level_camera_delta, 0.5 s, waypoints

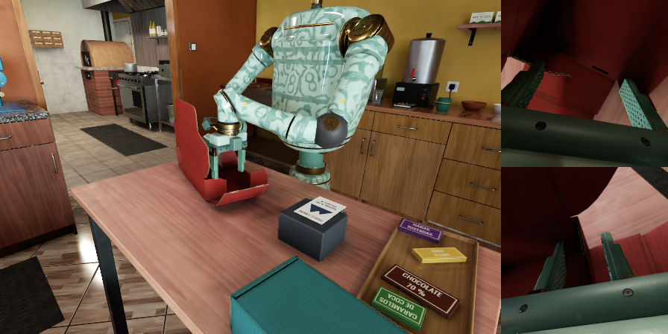R -212 358 967, -75 50 -43, -50 0 87, 40. L -62 332 805, -1 100 -3, 73 3 68, 92. Base. Camera 414, 1 37 93, 100 -2 0

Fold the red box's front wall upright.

R531461518497503504500 L500507500502500498501 B500500500
